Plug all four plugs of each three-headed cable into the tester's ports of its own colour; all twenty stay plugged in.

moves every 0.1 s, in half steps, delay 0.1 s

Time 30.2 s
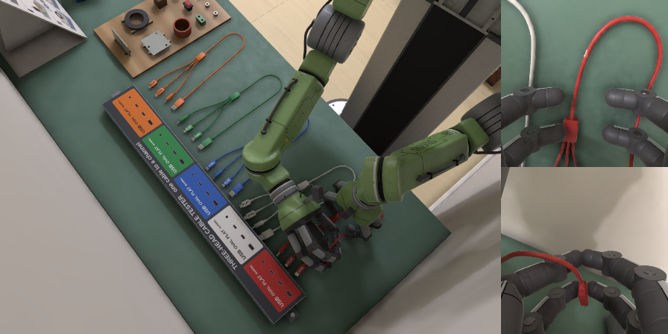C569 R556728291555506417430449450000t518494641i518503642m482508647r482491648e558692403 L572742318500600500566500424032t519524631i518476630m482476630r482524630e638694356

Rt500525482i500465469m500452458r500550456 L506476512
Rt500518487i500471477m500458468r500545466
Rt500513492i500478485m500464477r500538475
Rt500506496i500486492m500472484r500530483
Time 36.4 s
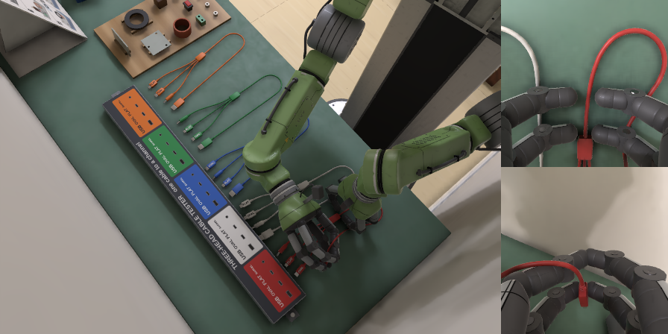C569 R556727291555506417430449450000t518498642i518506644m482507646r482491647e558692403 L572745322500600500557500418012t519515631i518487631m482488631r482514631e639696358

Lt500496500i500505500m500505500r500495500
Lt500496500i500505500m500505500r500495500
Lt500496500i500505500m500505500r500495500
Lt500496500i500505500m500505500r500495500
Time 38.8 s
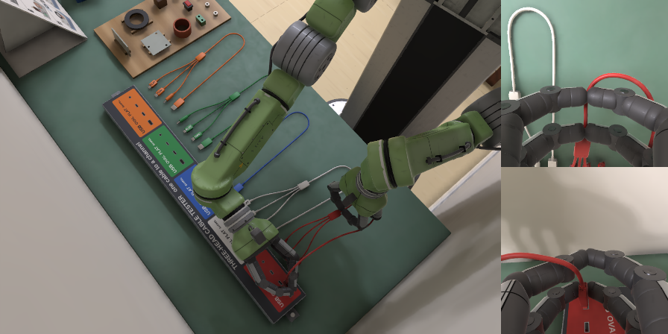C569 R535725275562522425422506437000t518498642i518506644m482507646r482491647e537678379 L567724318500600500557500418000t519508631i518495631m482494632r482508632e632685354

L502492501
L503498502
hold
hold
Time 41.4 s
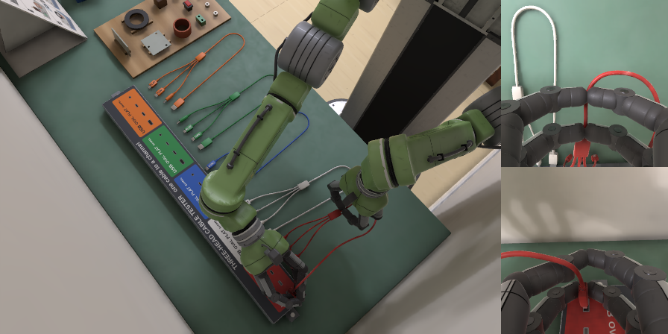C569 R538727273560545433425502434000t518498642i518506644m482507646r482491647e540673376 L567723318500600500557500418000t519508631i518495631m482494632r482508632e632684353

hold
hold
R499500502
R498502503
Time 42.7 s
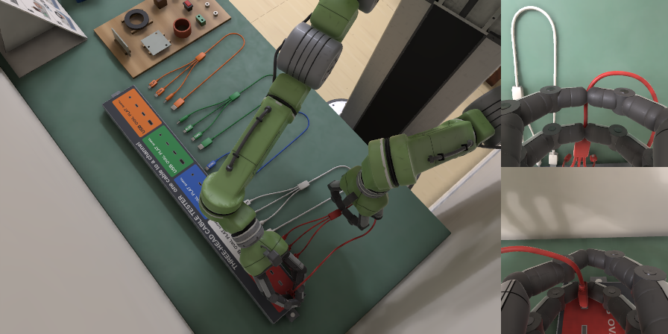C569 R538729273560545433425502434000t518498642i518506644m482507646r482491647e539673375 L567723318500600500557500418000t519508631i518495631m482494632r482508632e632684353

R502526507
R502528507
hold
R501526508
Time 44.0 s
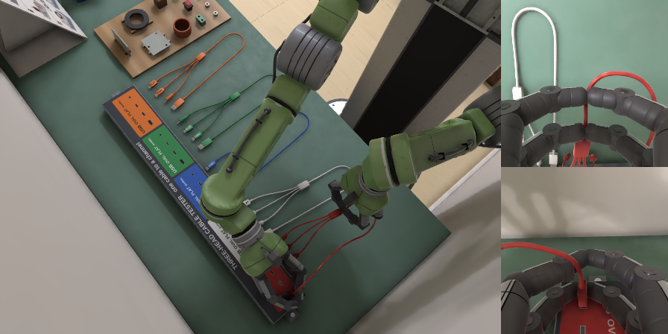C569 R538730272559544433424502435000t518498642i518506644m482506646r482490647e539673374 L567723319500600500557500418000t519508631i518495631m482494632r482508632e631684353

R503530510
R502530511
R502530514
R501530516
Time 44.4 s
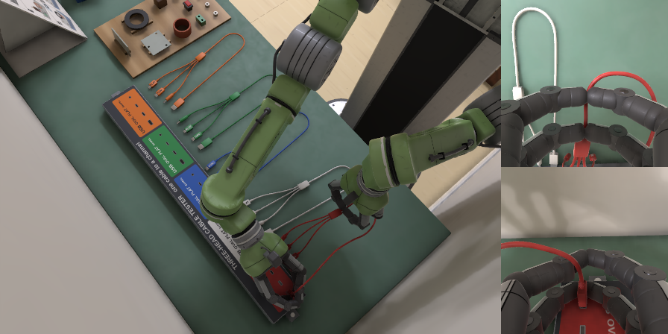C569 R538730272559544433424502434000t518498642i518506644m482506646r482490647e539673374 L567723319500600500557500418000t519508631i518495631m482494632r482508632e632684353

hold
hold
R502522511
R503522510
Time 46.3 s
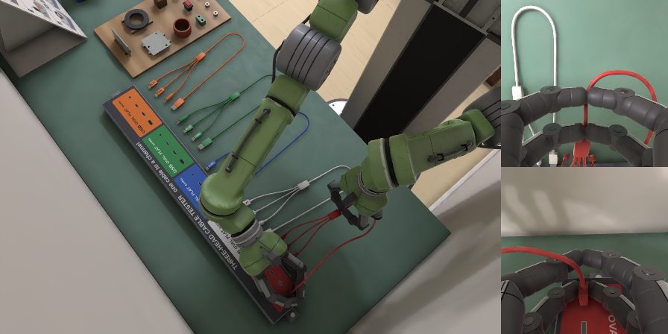C569 R538730273560545433425503434000t518495642i518504643m482508647r482491648e539673375 L567723318500600500557500418000t519508631i518495631m482494632r482508632e632684353

Rt500527479i500461464m500451456r500551454
Rt500521485i500467473m500456465r500546464
Rt500515490i500474481m500462474r500540473
Rt500509494i500482488m500470482r500532481
Rt500502498i500491495m500478489r500524488
Rt500496501i500501501m500488495r500514494
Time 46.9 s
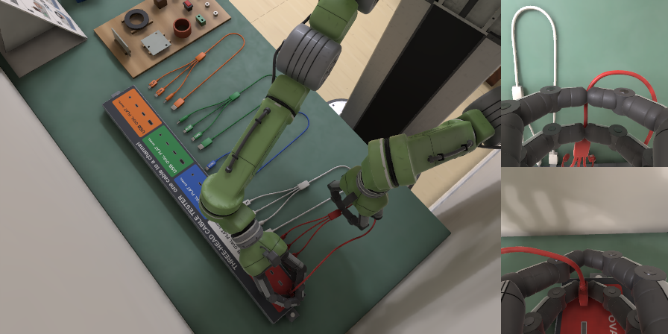C569 R538730273560545433425503434000t518494642i518504643m482508647r482490648e539673375 L567723318500600500557500418000t519508631i518495631m482494632r482508632e632684353

Rt500493502i500506503m500492497r500509496
Ri500506503m500492497
Rt500490503i500512504m500503500r500498500
Rt500464502i500522502m500514499r500486499
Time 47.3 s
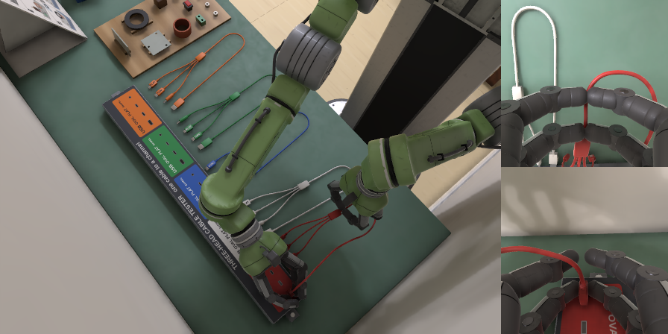C569 R537731273560545433425503434009t518486644i518510646m482509647r482489648e539673375 L567723318500600500557500418000t519508631i518495631m482494632r482508632e632684353

Rt500464502i500525504m500512498r500488498
R502500501t500474500i500528503m500512497r500487498
Rt500491500i500528501m500513498r500489501
Rt500499500i500524498m500518500r500494502
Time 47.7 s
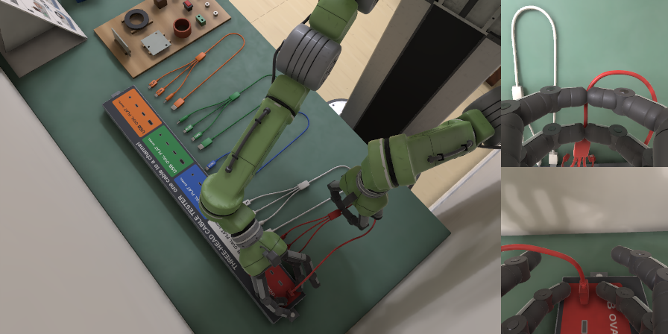C569 R538731273560545433425503434074t518452646i518541650m482522644r482475646e539673375 L567723318500600500557500418000t519508631i518495631m482494632r482508632e632684353

Ri500518497m500523503r500498502
Rt500501500i500510497m500509503r500499502
Rt500501500m500498504r500500501
Ri500501499m500489504r500501500
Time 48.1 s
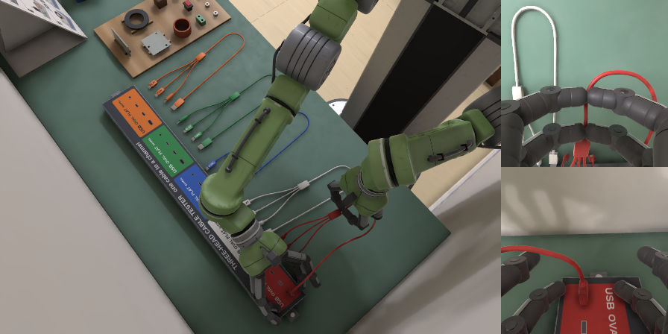C569 R537731273559545433425502434090t518452646i518558647m482537647r482472649e539673375 L567723318500600500557500418000t519508631i518495631m482494632r482508632e632684353

Rt500501501m500489504
Rm500485502
Rt500502501i500499500m500488500
Rt500501500 L500496500
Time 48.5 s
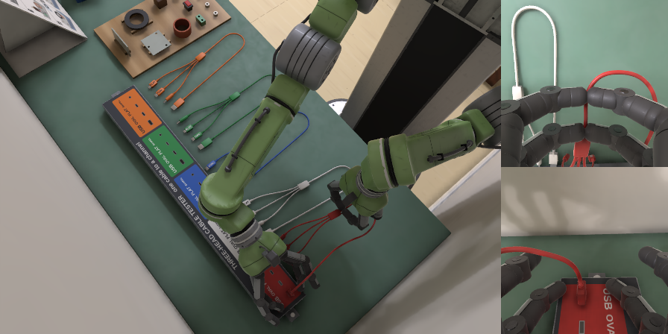C569 R537730273559545433424502434089t518453647i518558647m482526651r482473649e539673375 L567723318500600500557500418000t519508631i518495631m482494632r482508632e632684353

R493496517 L494470495494500508500
R478484533 L487436488488502516500
R464470546 L476420472486506519500
R458462554r500500499 L466428455489514519500
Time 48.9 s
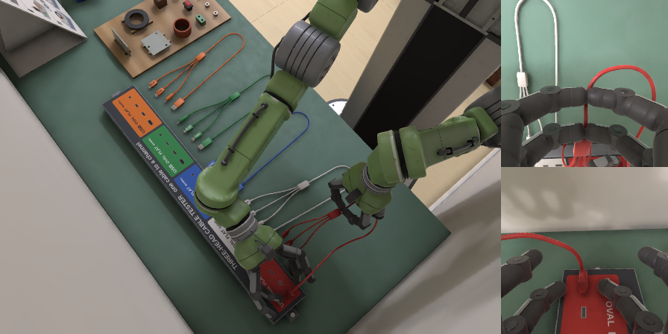C569 R533727278559545433424502434088t518454647i518558647m482520650r482473649e538674379 L564713315491599494555500417000t519508631i518495631m482494632r482508632e631682353

R453462557 L457454434493524512500
R450462558500500500500r500499499 L452480417496530505500
R442466549498504499500r500499499 L449496413499530502500t500492495i500512492m500513492r500488492
R432474542498510499500 L450504419499528502500t500490494i500514491m500515491r500486491
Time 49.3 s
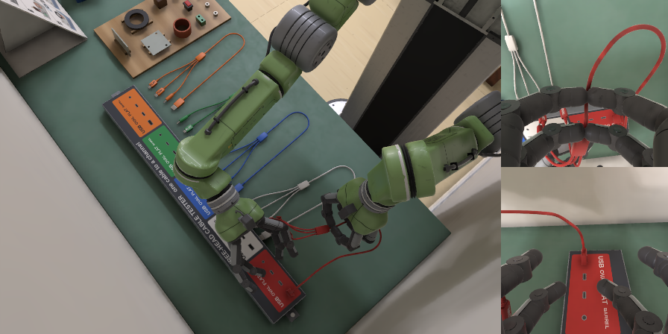C569 R522720289558545432423502436088t518454647i518558647m482520650r482473647e537673387 L554707299485599494538500408000t519508631i518495631m482494632r482508632e621678343

R425486527497518500500 L454506427499526502500t500489493i500516489m500517489r500484489
R423500513497524500500e477494511 L455508432499524502500t500488492i500518487m500519487r500482487
R422508502496528502500 L456508435499522502500t500487490i500519485m500520485r500480485
R420510498496530502500 L457508436499520502500t500485490i500521484m500522484r500478484
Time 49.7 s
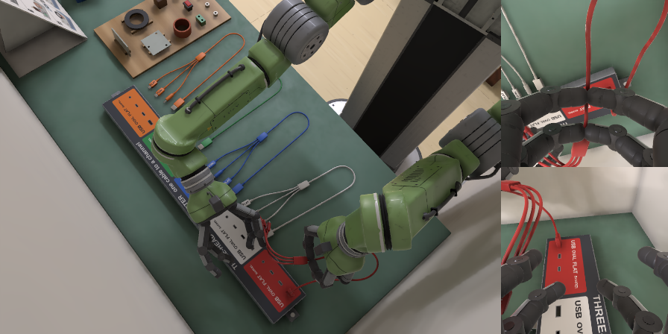C569 R505720292547543423414501448088t518454647i518558647m482520650r482473647e532673390 L544709285484599497521501402000t519508631i518495631m482494632r482507632e611674332

R444506499497522500500 L470506456499512502500
L487502481r500479484
R500498500499502502500 L501500498t500486490i500520485m500521485r500480485
L505498504499500502500t500490493i500515490m500516490r500485490
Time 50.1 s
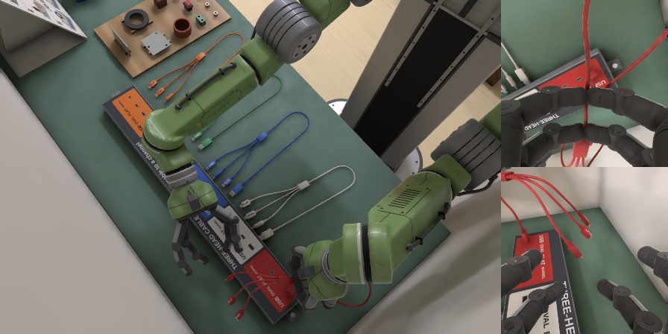C569 R497721291539542418410500457088t518454647i518558647m482520650r482473647e531673390 L540710279483599498516501401000t519508631i518495631m482494632r482507632e607671328

Lt500493495i500511493m500512493r500489493
hold
hold
hold
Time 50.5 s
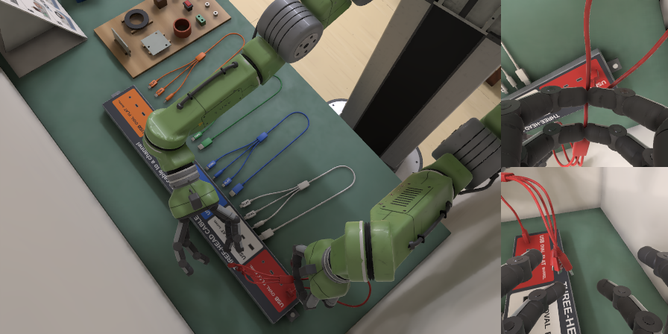C569 R498721291539542418410500457088t518454647i518558647m482520650r482473647e531673390 L540710279483599498516500401000t519508631i518495631m482494632r482508632e607671328

R503498500
R503498500
hold
hold
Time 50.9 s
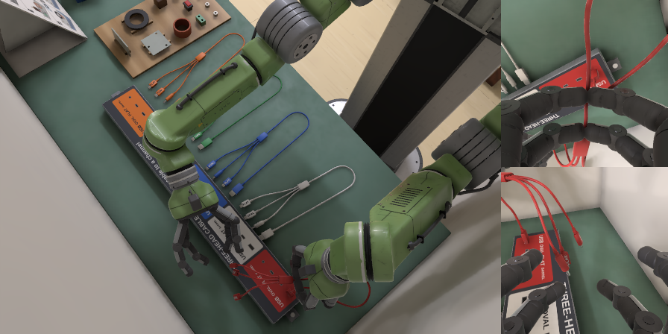C569 R498721291539542418410500457088t518454647i518558647m482520650r482473647e531673390 L540710279483599498516500401000t519508631i518495631m482494632r482508632e607671328

hold
hold
hold
hold
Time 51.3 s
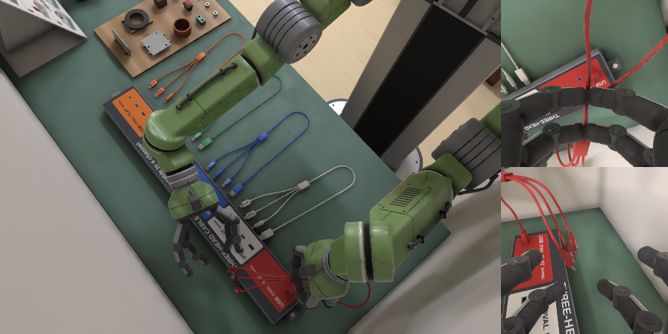C569 R498721291539542418410500457088t518454647i518558647m482520650r482473647e531673390 L540710279483599498516500401000t519508631i518495631m482494632r482508632e607671328

hold
hold
hold
hold
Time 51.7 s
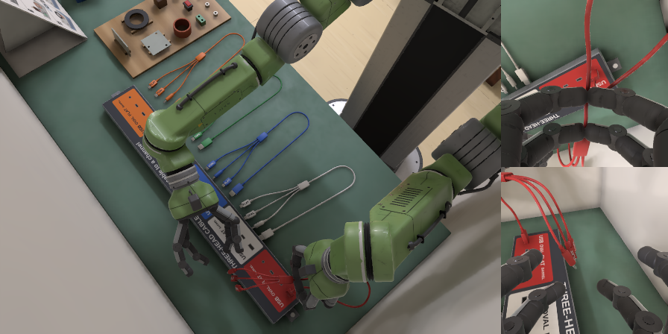C569 R498721291539542418410500457088t518454647i518558647m482520650r482473647e531673390 L540710279483599498516500401000t519508631i518495631m482494632r482508632e607671328

hold
hold
R523492482509508502500
R544484463519514501500
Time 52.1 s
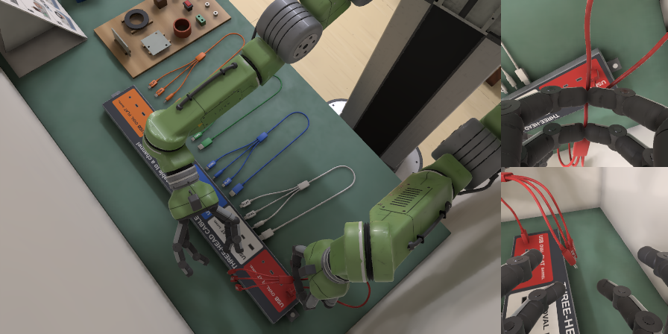C569 R499721290538544419409501458088t518454647i518558647m482520650r482473647e532673390 L540710279483599498516500401000t519508631i518495631m482494632r482508632e607671328

R559478454522518501500
R554478457519518501500
R535488473512512501500
R513494489
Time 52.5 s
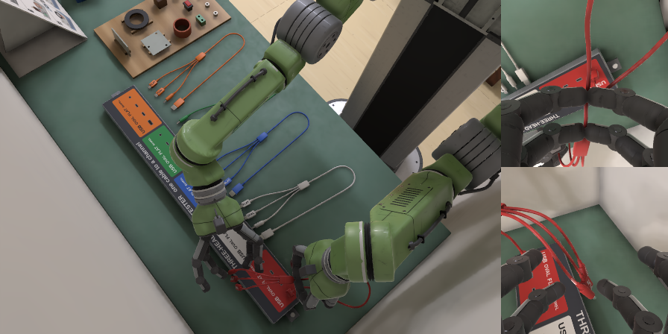C569 R508717282528555421405504469088t518454647i518558647m482520650r482472647e541672389 L540710279483598498516500401000t519508631i518495631m482494632r482508632e607671328

hold
hold
hold
R503498502
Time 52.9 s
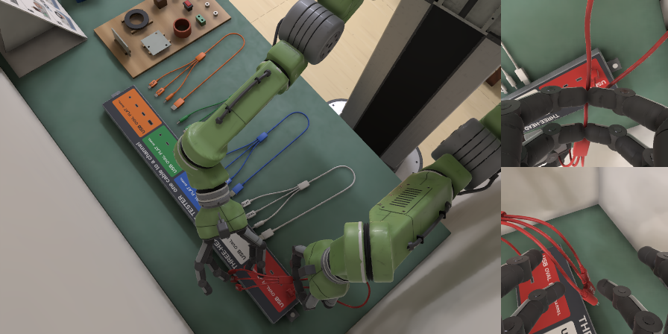C569 R508717282528555421405505469088t518454647i518558647m482520650r482472647e541672389 L540710279483599498516500401000t519508631i518495631m482494632r482508632e607671328

R505498504502500501500
R505498504
hold
hold
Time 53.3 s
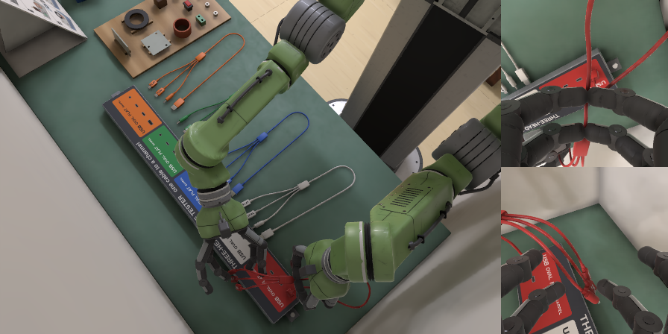C569 R509717282528556422405505469088t518454647i518558647m482520650r482472647e541672389 L540710279483599498516500401000t519508631i518495631m482494632r482508632e607671328

hold
R510510490497498515500
R517522477493496530500
R520528473493496537500
R517524473491496536500
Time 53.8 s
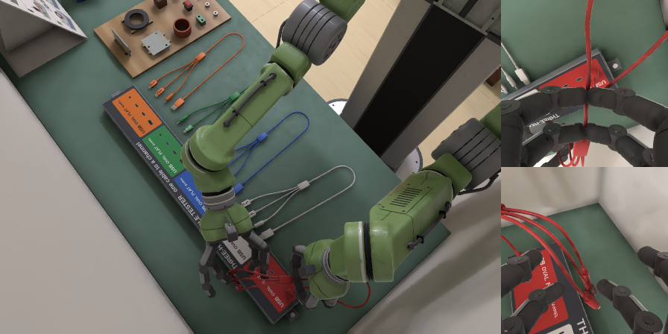C569 R510721279522557421406491468088t518454647i518558647m482520650r482472647e544675389 L540710279483599498516500401000t519508631i518495631m482494632r482508632e607671328

R513516485495498524500
R506506495
R502498501499500502500
hold
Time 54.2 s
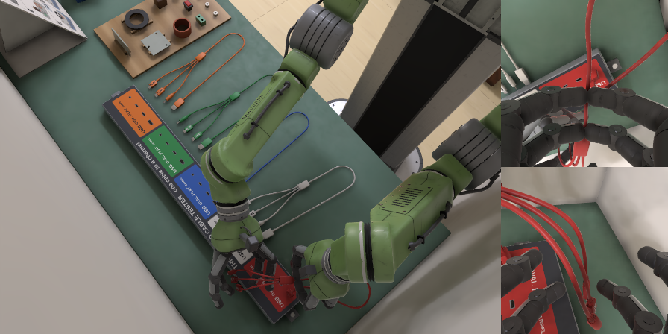C569 R512724276515557419408478467088t518454647i518558647m482520650r482472647e546676389 L540710279483599498516500401000t519508631i518495631m482494632r482508632e607671328

hold
R502496501
hold
R503496500
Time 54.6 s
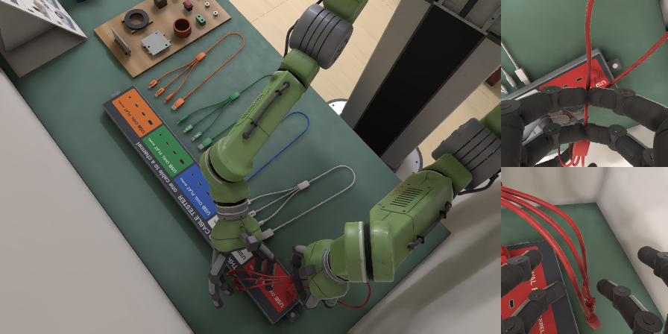C569 R512723276516557419408478467088t518454647i518558647m482520650r482472647e546676389 L540710279483599498516500401000t519508631i518495631m482494632r482508632e607671328

R501496498
R500494497
R500496500
hold
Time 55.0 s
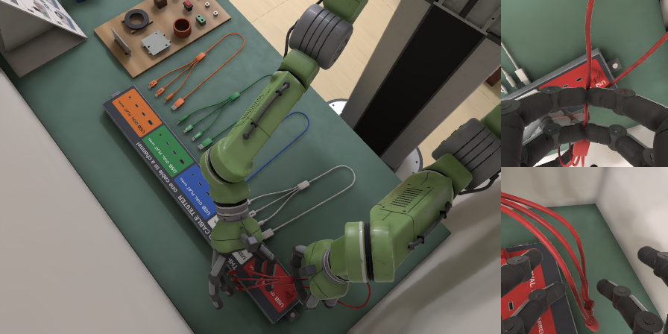C569 R512723275516557419408478467088t518454647i518558647m482520650r482472647e546676389 L540710279483599498516500401000t519508631i518495631m482494632r482508632e607671328

hold
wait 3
R500498500
hold
hold
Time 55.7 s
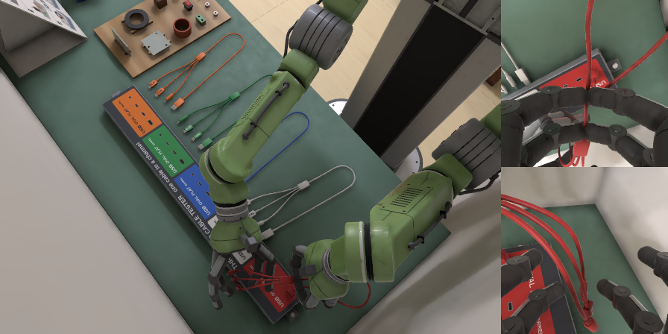C569 R512723275516557419408478467088t518454647i518558647m482520650r482472647e546676389 L540710279483599498516500401000t519508631i518495631m482494632r482508632e607671328

hold
Rm500484496r500515500
Rm500486496
Rm500490497r500516500
Rr500511499
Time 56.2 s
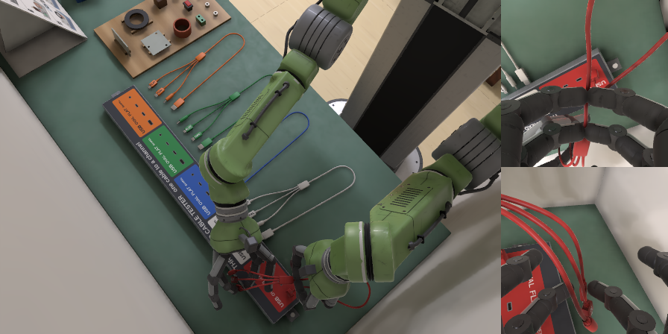C569 R512723275516557419408478467088t518454647i518558647m482508647r482486647e546676389 L540710279483599498516500401000t519508631i518495631m482494632r482508632e607671328

hold
Rm500500499r500510498
Rm500498498r500512497
Rm500496497r500513496
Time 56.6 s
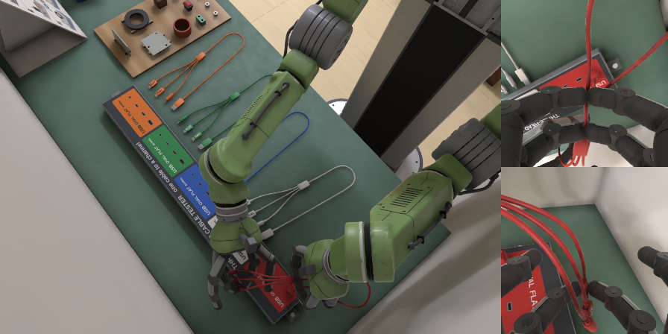C569 R512723275516557419408478467088t518454647i518558647m482511648r482492647e546676389 L540710279483599498516500401000t519508631i518495631m482494632r482508632e607671328

Rm500492496r500512495
Rm500488495
Rm500484494r500508494
hold
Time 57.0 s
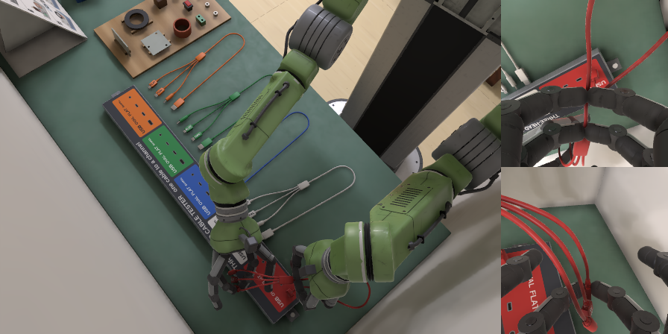C569 R512723275516557419408478467088t518454647i518558647m482512647r482493647e546676389 L540710279483599498516500401000t519508631i518495631m482494632r482508632e607671328

R505498504500498497500 L503498502500502500500
R517500510497490490500 L501502508500508500500
R531500515493482482500 L501506516499516502500
R539500518491476478500 L500508520499520502500
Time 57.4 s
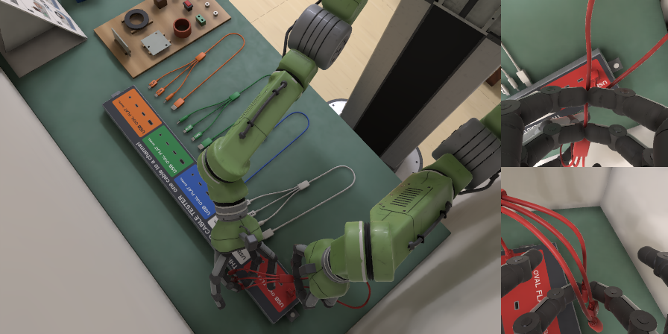C569 R515723277524554419409483461088t518454647i518558647m482509646r482491646e545676389 L540710280483598498510500401000t519508631i518495631m482494632r482508632e608672329

R539500521489474477500 L501508518500520500500
R539500518489474477500 L500508517500518500500
R539502518489474477500 L499508519500518500500
R538502516489474477500 L499506519500520500500
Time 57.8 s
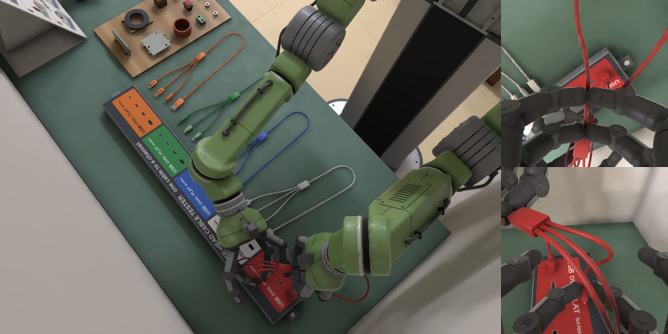C569 R523723280546542422416494446088t518454647i518558647m482509646r482491646e541677388 L540712284482598501497500400000t519508631i518495631m482494632r482508632e608673330

R541506512491476478500e482500484 L499506519500520500500e501492506
R535510503493484485500 L499508519500520500500
R528514496496490492500 L501508518500518500500
R518510496 L502504511500512500500
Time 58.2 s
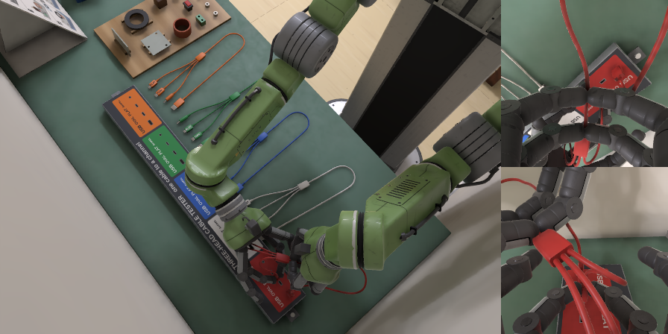C569 R530725281560533427423500437088t518454647i518558647m482509646r482491646e538677384 L539714287483598503483500401000t519508631i518495631m482494632r482508632e609672332

hold
hold
R502498501
hold
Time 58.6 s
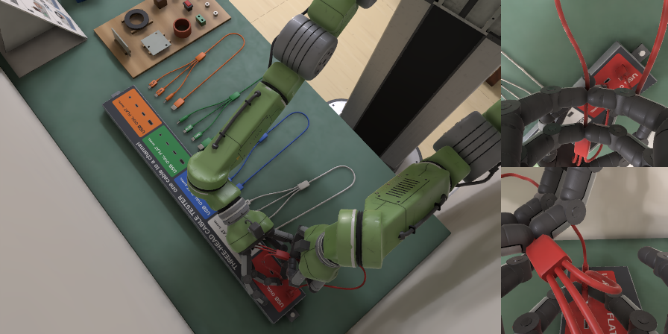C569 R531726281560532427423500436088t518454647i518558647m482509646r482491646e538677383 L539714288483599503481500402000t519508631i518495631m482494632r482508632e609672332

hold
L503498502
L503496502
hold
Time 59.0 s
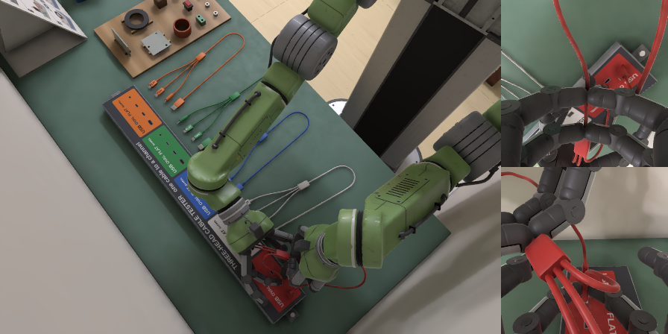C569 R531726281560533427423500436088t518454647i518558647m482509646r482491646e539677383 L539714288483599503481500402000t519508631i518495631m482494632r482508632e609672332

hold
hold
hold
R504502498
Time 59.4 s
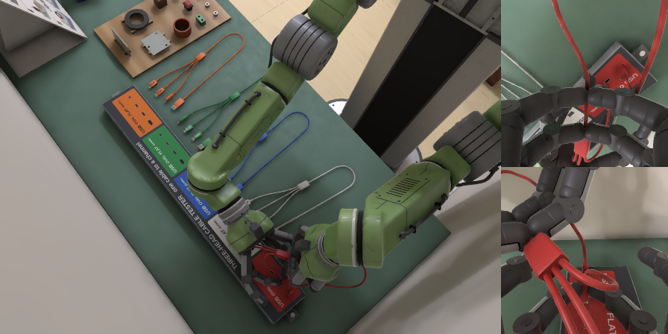C569 R531726281560533427423500436088t518454647i518558647m482509646r482491646e539677383 L539714288483599503481500402000t519508631i518495631m482494632r482508632e609672332

R505504496
R505504496
Lt500492495m500513492r500488492
Li500512492r500487492
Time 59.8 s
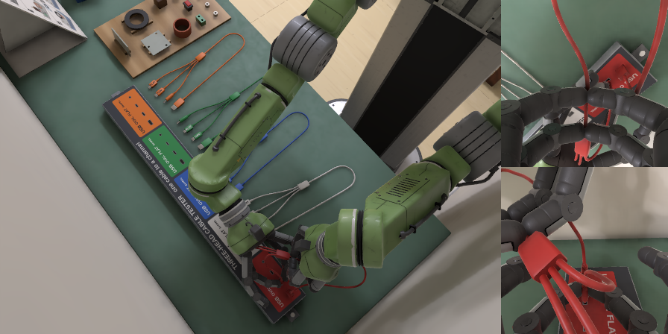C569 R532727280560532427423500436088t518454647i518558647m482509646r482491646e538677383 L539714288483599503481500402000t519508631i518495631m482494632r482508632e609672332

Lt500491495
hold
R502500501 Lm500513491
R502504501
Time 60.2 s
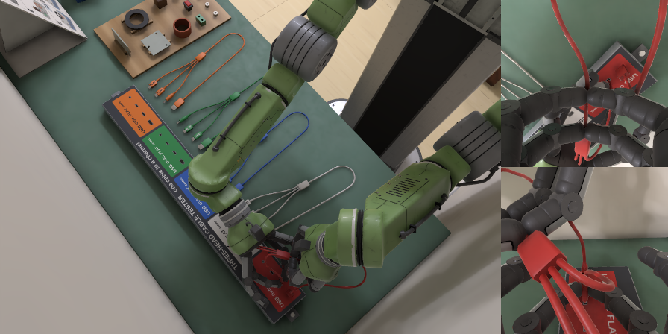C569 R532727280560533427423500436088t518454647i518558647m482509646r482491646e538677383 L539714288483599503481500402000t519508631i518495632m482494632r482508632e609672332

R502504501 Lr500487491
R502504501 Lt500491494i500513491m500514491
Lr500486491
hold
